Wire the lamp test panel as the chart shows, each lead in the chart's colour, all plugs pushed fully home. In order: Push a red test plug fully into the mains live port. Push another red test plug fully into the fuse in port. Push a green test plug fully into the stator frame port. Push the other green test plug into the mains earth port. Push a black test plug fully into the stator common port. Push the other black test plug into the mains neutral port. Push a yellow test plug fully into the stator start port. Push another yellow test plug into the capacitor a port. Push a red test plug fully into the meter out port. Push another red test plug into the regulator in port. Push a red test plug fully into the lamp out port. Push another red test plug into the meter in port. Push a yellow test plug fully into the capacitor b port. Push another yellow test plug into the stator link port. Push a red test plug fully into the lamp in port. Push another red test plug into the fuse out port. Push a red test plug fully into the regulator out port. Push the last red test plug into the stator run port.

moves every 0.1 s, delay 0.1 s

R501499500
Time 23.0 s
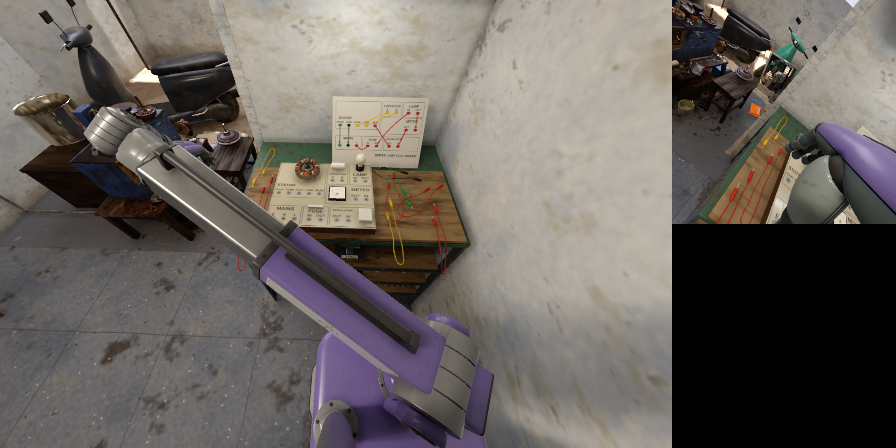C555 R405609367500600500505500600093t515490622i521603619m504605623r487605619l472601598e428567326 E502555

R501496500
R501490500e498491499
R501481499e499482500
R501474499e499475499
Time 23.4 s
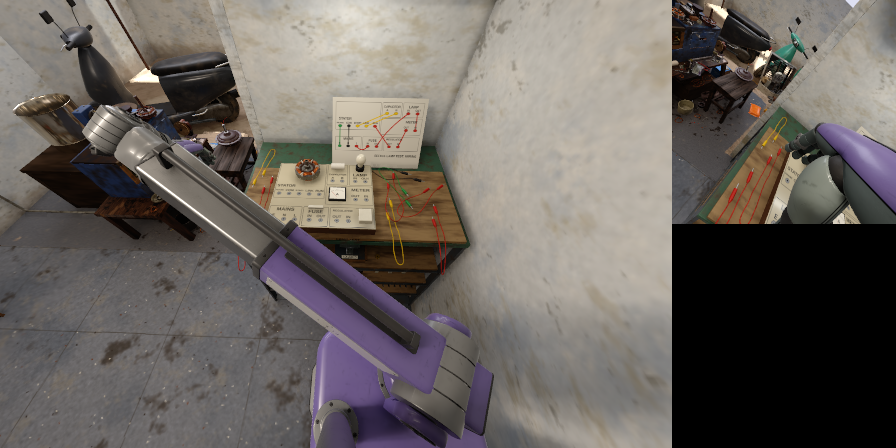C555 R405608367500600500505500600093t515490622i521603619m504605623r487605619l472601598e428566326 E502555

R502471499e499473500
R501471500e498473500
R501474500e498475500
R501478500e498478500
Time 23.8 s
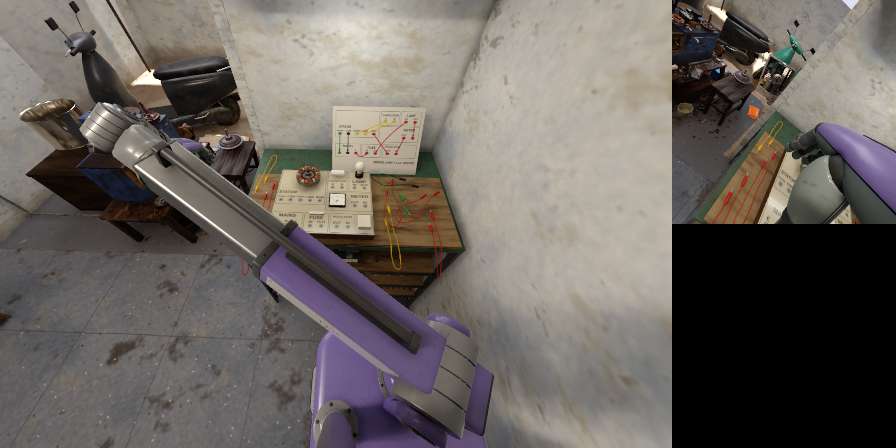C554 R404605365500600500504500600093t515490622i521603619m504605623r487605619l472601598e427565325 E502555

R502483500e499484500
hold
hold
hold
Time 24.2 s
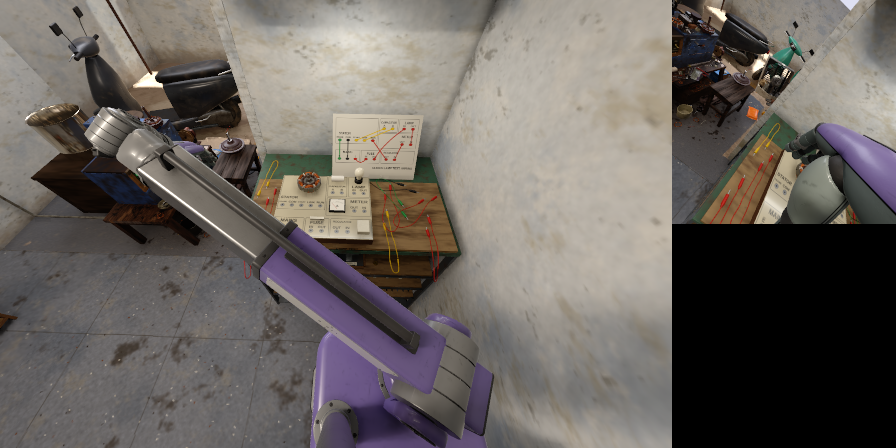C555 R404609367500600500504500600093t515490622i521603619m504605623r487605619l472601598e428567327 E502555

hold
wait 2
Rm500499500
Ri498500500m500488501r500493502l500499501
Ri496500500m500458493r500469502l501484506
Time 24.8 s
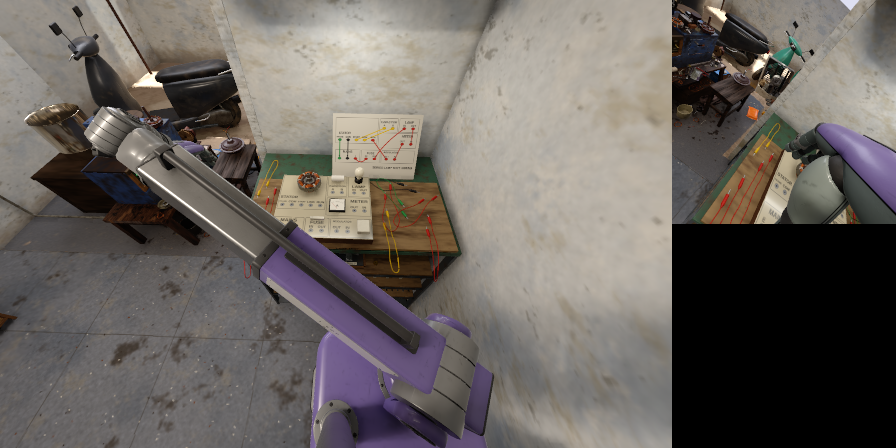C555 R404608367500600500504500600093t515490622i521603619m504604623r487605620l472601598e428566327 E502555

Ri495500500m501445481r502439484l505455503
Rm502450469r503438461l508440484
Rm502473475r500460460l508452470
Rr501486473l505476473
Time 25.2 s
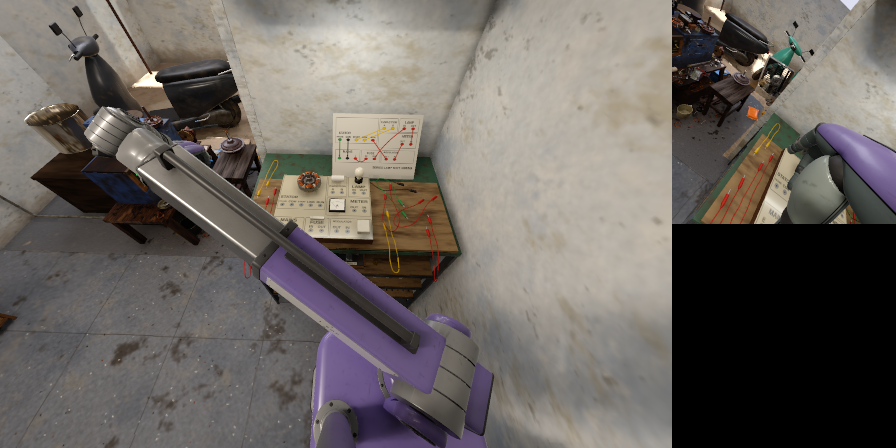C555 R404608367500600500504500600069t515490622i516603619m505544600r489538597l478547596e428566327 E502555

Rm501495492r501498491l503492484
Rm500497493r501499496l502498496
R502500500t500504500i500497501m500498495l502498495
R505502501t500507500i499494502
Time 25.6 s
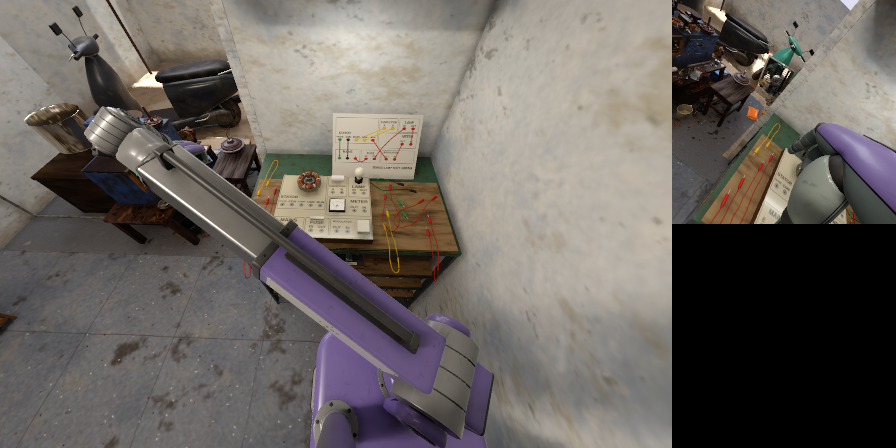C555 R404608367500600500504500600065t515490622i516603619m506537588r491532579l480533575e428566327 E502555

R510506503501501499500t500510500i499491502l502500497
R514510504501501497500t500510500i499490503
R519514506502502496500t500510496i500491498
R523518507502502495500t500511489i500491493
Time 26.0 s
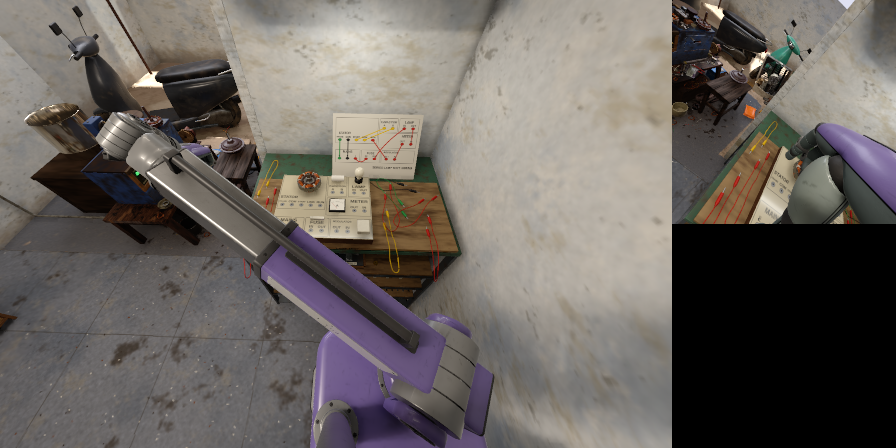C555 R408611369503600501505499600048t515502622i515593621m506536587r491531578l481532571e430569328 E502555

R527521509503503493500t500510488i500491488l501500500
R530524510503504490500t501509489i501491486
R533526511503505488500t501509493i502490491
R533526511503506486500t501509494i502490495
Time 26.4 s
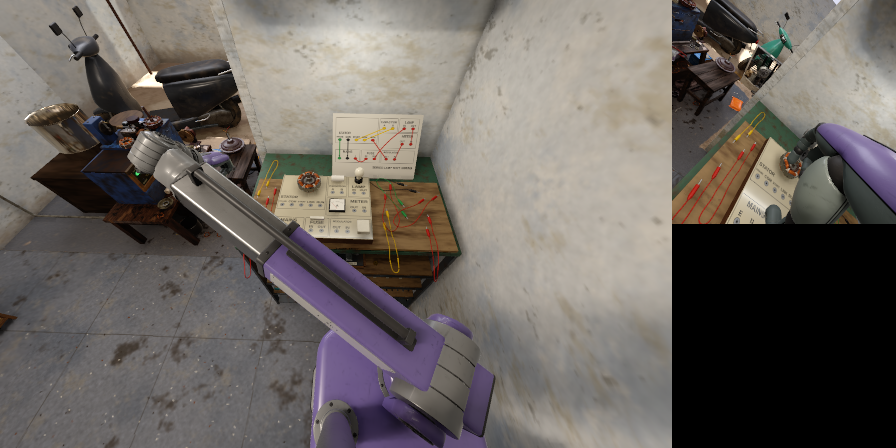C555 R418619372512599504509495600030t516514610i515582610m506536587r491531578l481532571e434577329 E502555

R533527511502506485500t501510496i501490498
R533527511500507484500t501510498i500494499
R534527511499507485500t501504500i501495500
R534527511498507485500t501502500i501496500
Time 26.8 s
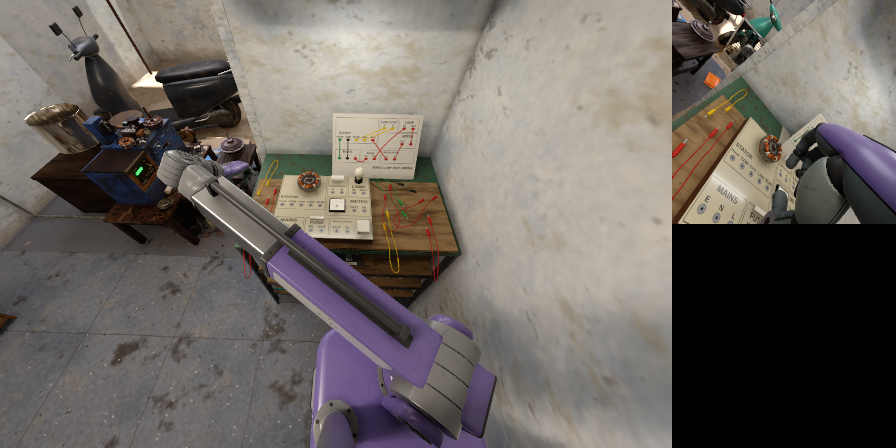C555 R433632377534594504516490598011t517527604i517570605m506536587r491531578l481532571e436589332 E502555

R534527511497507485500
R532527512496507485500t500501500
R531526511496507487500t500499499i500498499
R529523510496506489500t500503498i501494497m500499498r500500498l501500498
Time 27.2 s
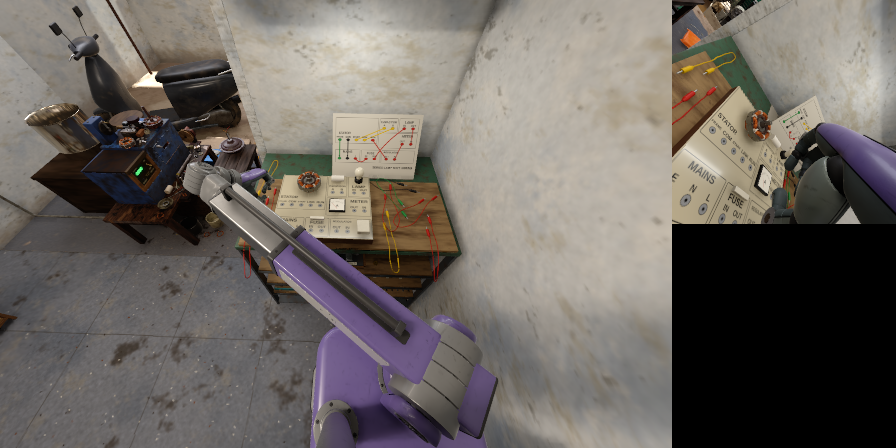C555 R447643382552585495524490597008t518528604i518567605m506536587r491531578l481532571e437602339 E502555

R525519508496504492500t500502500i499500500m500501500r500501500l501500500
R521516507497503494500t500503500i500498500m500500499r500500499l501500500
R515512505498502496500t500500501i499503501m500501501r500500501
R511508503499502498500m500500501
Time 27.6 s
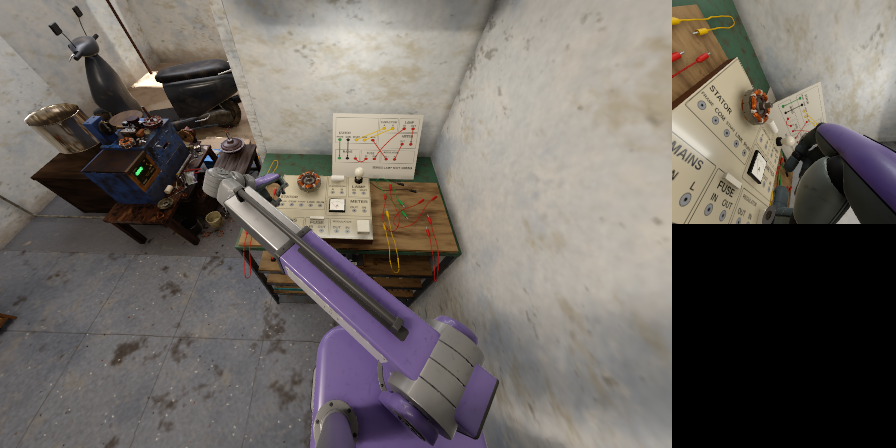C555 R456650384560579489528492596005t518530604i518564604m506536586r491532578l481532570e440611346 E502555

R508504502
hold
hold
hold
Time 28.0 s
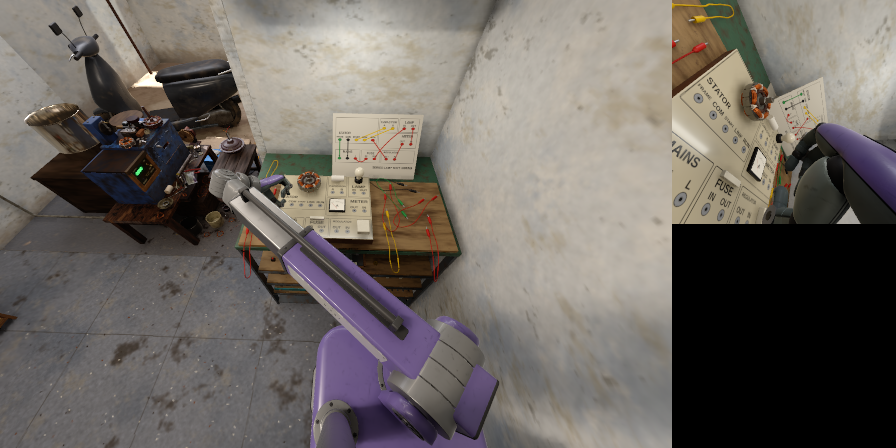C555 R459652386561578487530493595007t518530604i518566605m506536587r491531578l482532570e442613348 E502555

hold
hold
hold
R502499499
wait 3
R504498501499496500500
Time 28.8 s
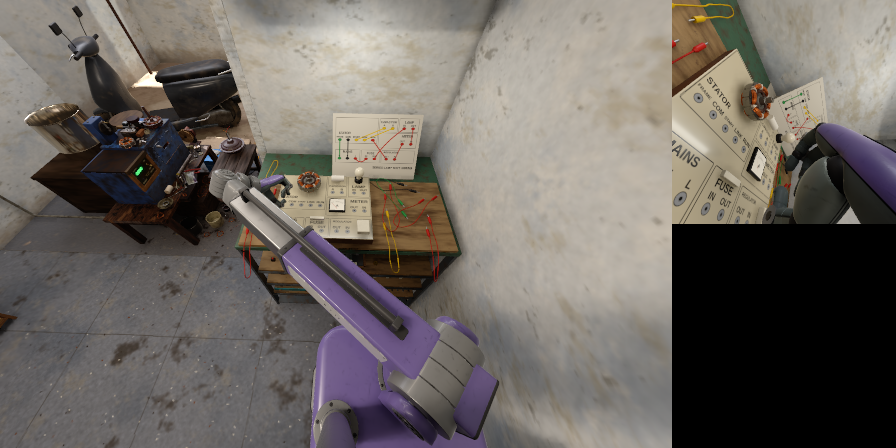C555 R460652385561578487530493595007t518530604i518566605m506536587r491531578l482532570e442613348 E502555

R509497503498492501500
R514496506497486503500
R516496507496480505500
R518496508495475506500
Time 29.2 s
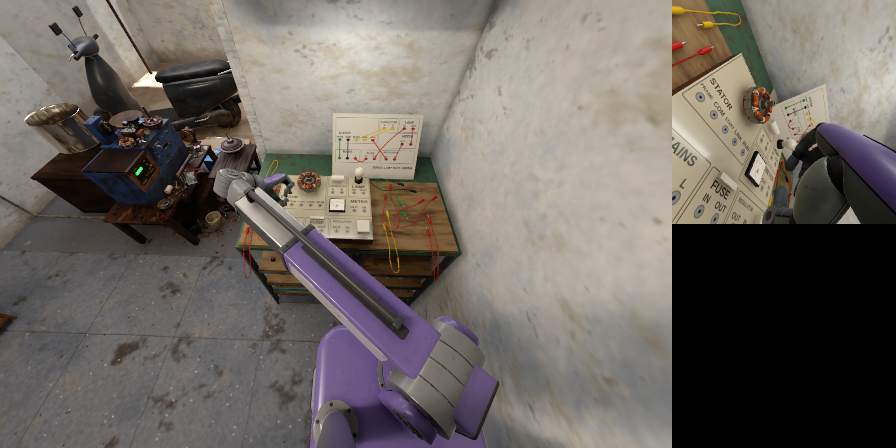C555 R462652387561579491520496598007t518530604i518566605m506536587r491531578l482532570e448612346 E502555

R518496508494472506500
R519496509493470505500
R519495508492470504500
R518495508493472503500
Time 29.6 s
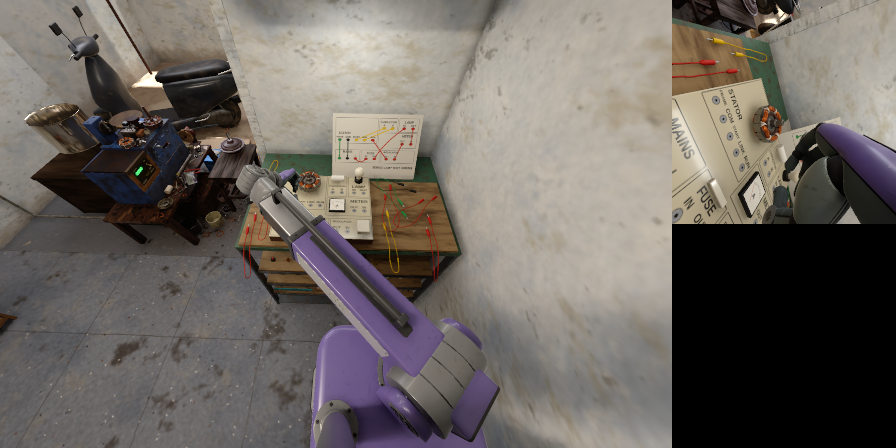C555 R469651391556583506483505598007t518530604i518566605m506536587r491531578l482532570e466608343 E502555

R518496508494475503500
R515496507495482502500
R512497505497488501500
R507498503499494501500
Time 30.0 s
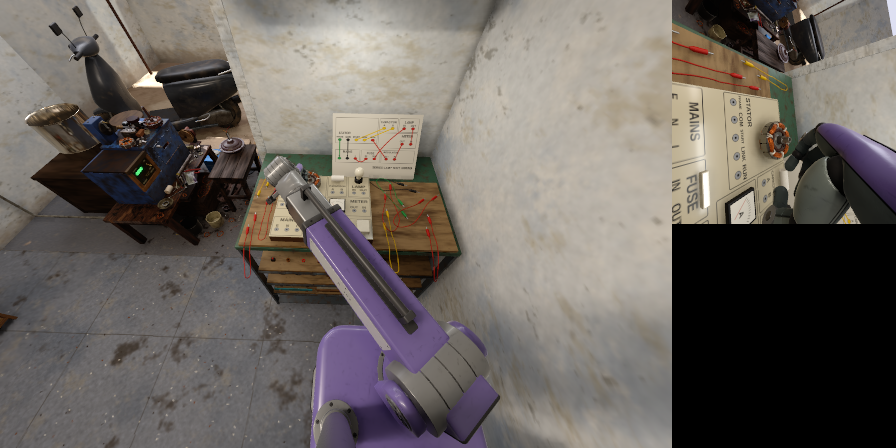C555 R474650394550585516453512587007t518530604i518566605m506536587r491531578l482532570e481604344 E502555

hold
hold
R501499500500500500500
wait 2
R494504500500499500500
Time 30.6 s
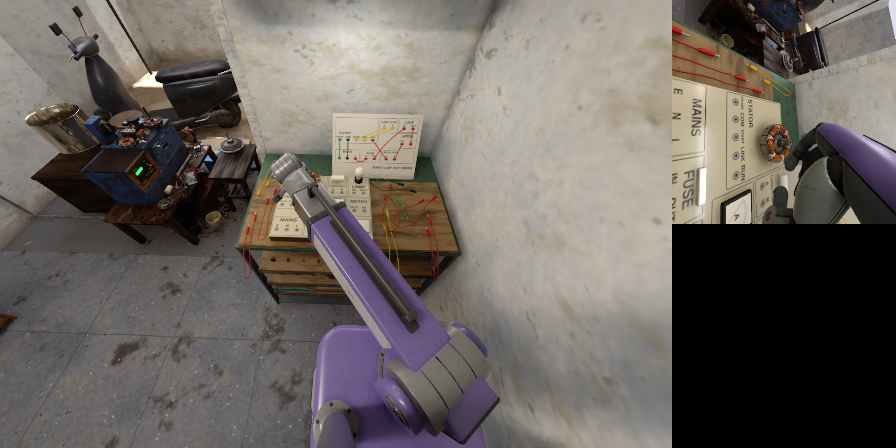C555 R476649396548586518446513583007t518530604i518566605m506536587r491531578l482532570e484604345 E502555

R484510500501496500500
R470518501503492499500
R459525502505488499500
R448531503507482499500
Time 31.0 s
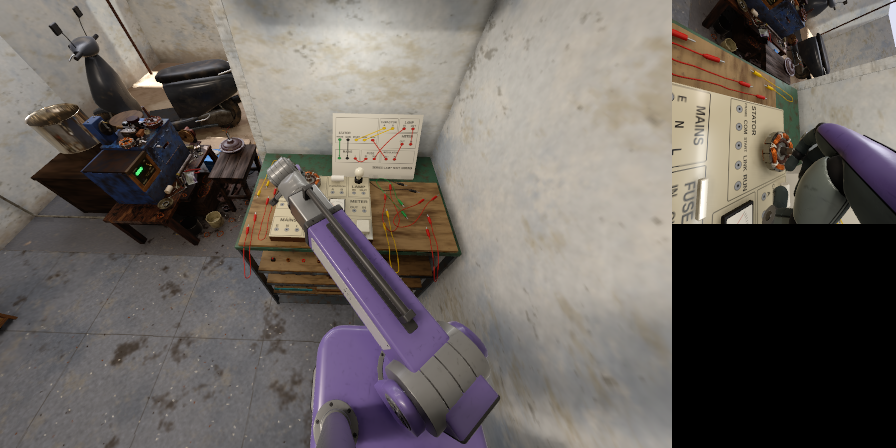C555 R470653396547585522442512581007t518530604i518566605m506536587r491531578l482532570e480607345 E502555

R441535504508477500500
R438537504509474501500
R437538504510473502500
R437538504510473502500
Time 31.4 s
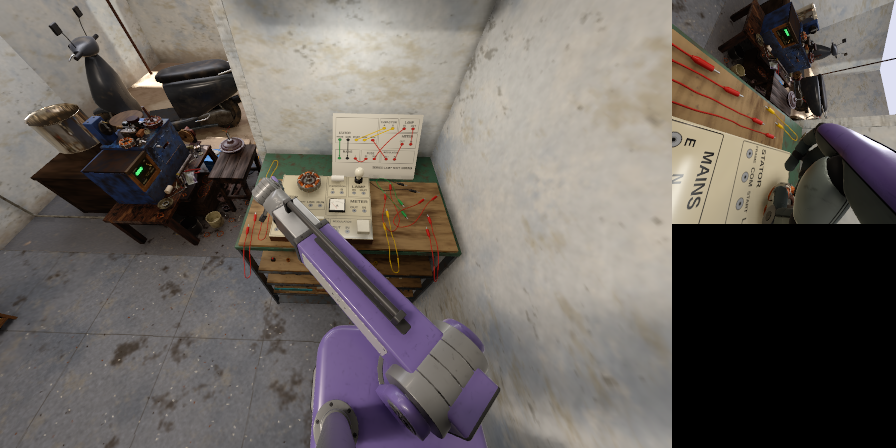C555 R447667399540581542422506562007t518529604i518566605m506536587r491531578l482532570e468621344 E502555

R439537504510475503500
R444536504508479503500
R454533503506484503500
R471528501503490503500
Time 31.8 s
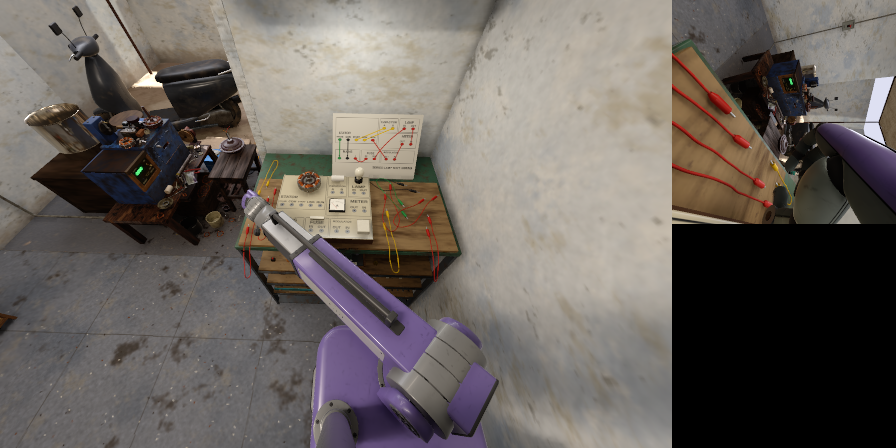C555 R422682401521575563406498533007t518529604i518566605m506536587r491531578l482532570e456638346 E502555

R486522500502494502500
R497513500
hold
hold
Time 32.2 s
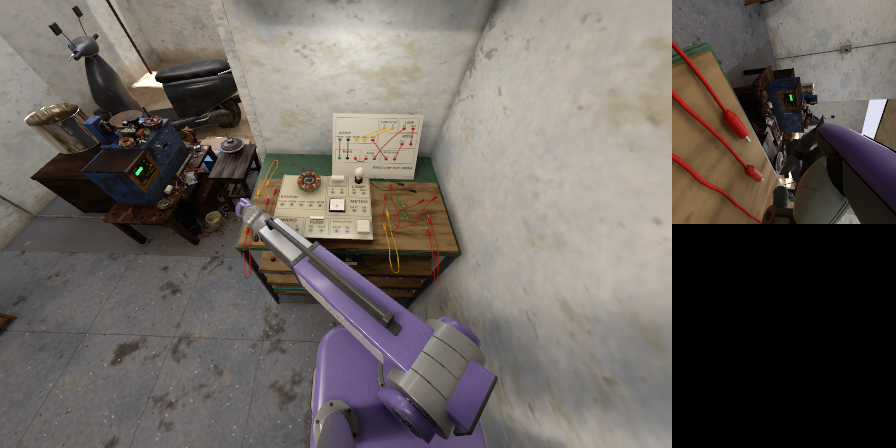C555 R413691402513573567403496524007t518529604i518566605m506536587r491531578l482532570e452647347 E502555

hold
R501505499
R501512499500501501500
R501517499
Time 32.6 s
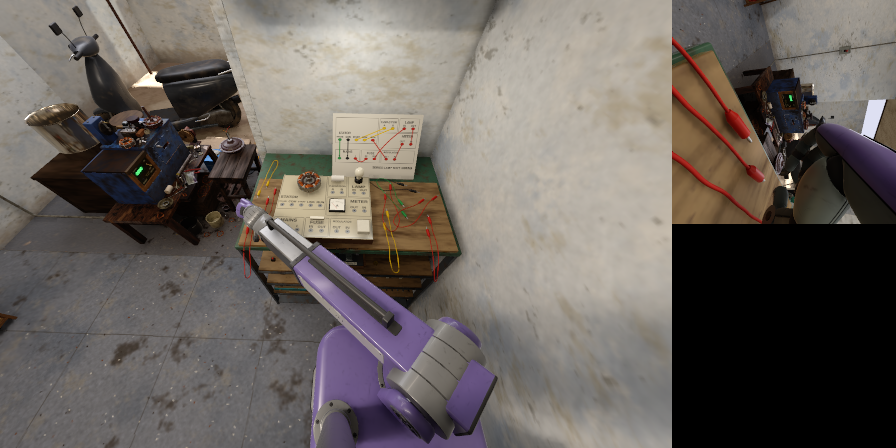C555 R413692402513573567403495524007t518529604i518566605m506536587r491531578l482532570e452648347 E502555

R501517499
R501514499
R501511499
R500506499
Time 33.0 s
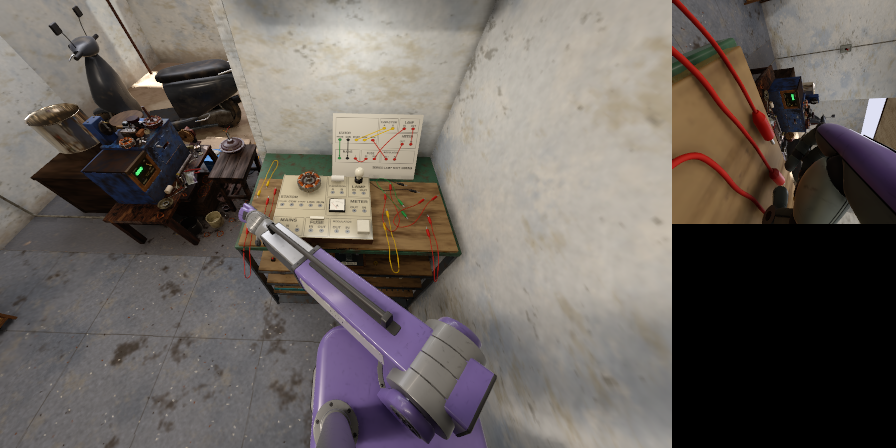C555 R413698402513573567403495524007t518529604i518566605m506536587r491531578l482532570e452654347 E502555

R501503499
R501501500
R501501500
hold
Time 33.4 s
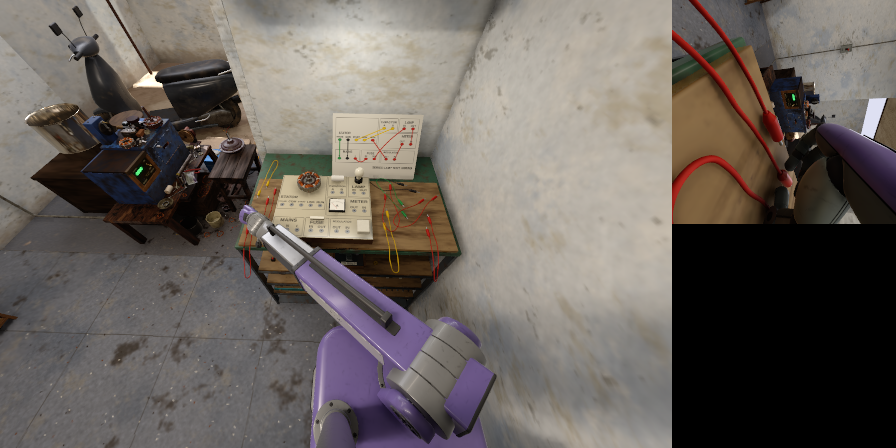C555 R413701402513573567403495524006t517530604i518566605m506536587r491531578l482532570e452656347 E502555

hold
R501501500
R501502500t501501500i500499500
Rt501505501i500496500
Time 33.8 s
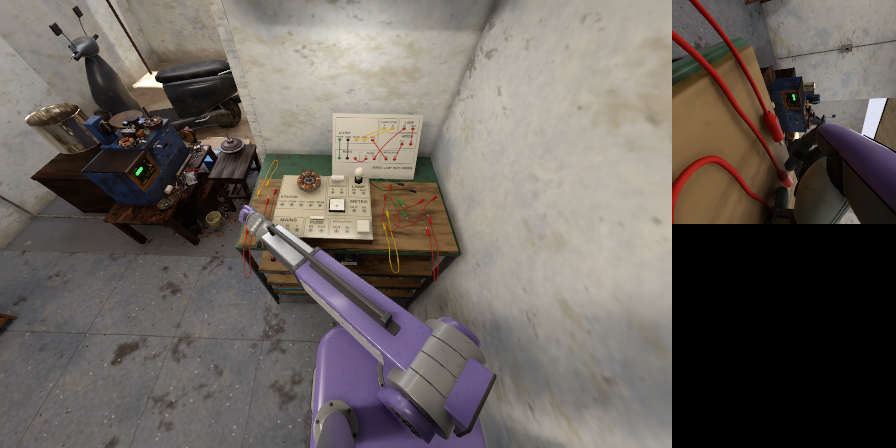C555 R413701402513573567403495524006t516530603i518566605m506536587r491531578l482532570e452656347 E502555

Ri501496500
Ri501495499
R501502501t502503500i501495499
hold
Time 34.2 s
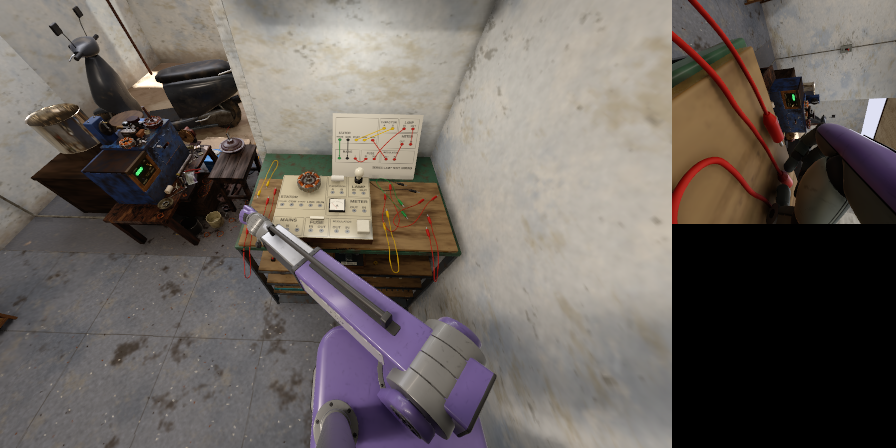C555 R413701402513573567403495524002t516533604i518564605m506536587r491531578l482532570e452656347 E502555

Ri501495499
Rt502503500
Ri501495499
Rt501503500
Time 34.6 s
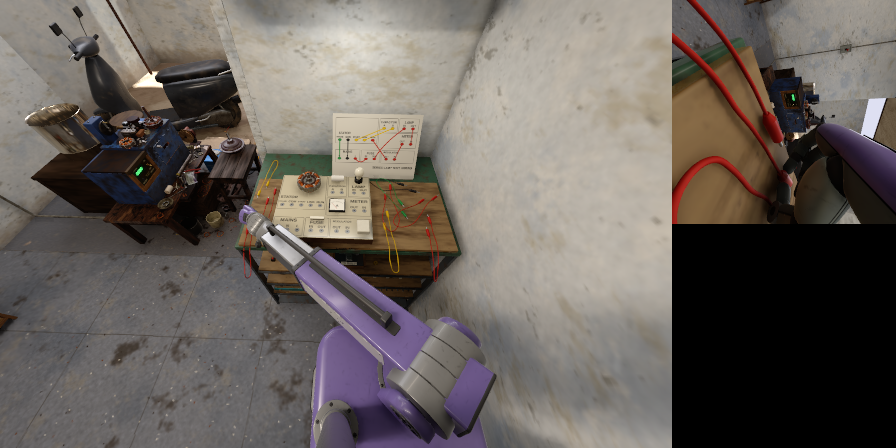C555 R413701402513573567403494524000t516535604i519561605m506536587r491531578l482532570e452656347 E502555

Rt501501500i500495499
Rt502502498i501496498r500500499
Rt502509494i502489493m500499496r500499496l501500497
Rt503516490i504484489m500498496l502499496
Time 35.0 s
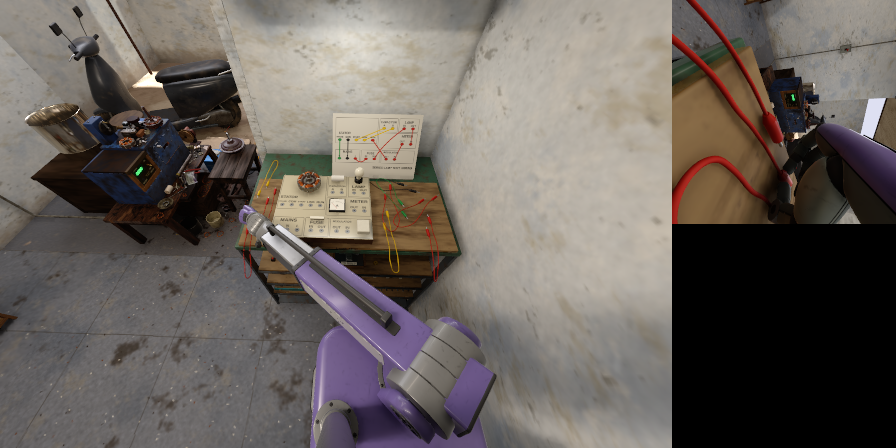C555 R413701402512573567403494524000t517536604i519560604m506536587r491531578l482532570e452656347 E502555

Rt503517490i504483488m500498496r500499496
Rm500498496r500499496l502500496
Rm500498496r500499496l502500496
Rm501499496r500499496l501499496
